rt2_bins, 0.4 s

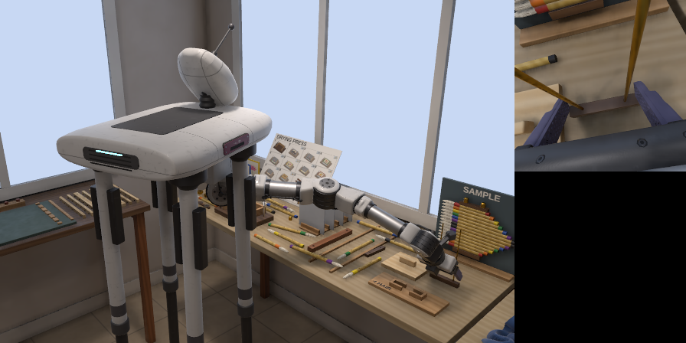R 444 -738 820, 66 -25 -71, -34 -94 1, 86. Base. Camera -1072 -856 1665, 83 45 -33, 48 -88 -1

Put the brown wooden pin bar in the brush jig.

0 130 127 125 128 128 128 148 128 128 128
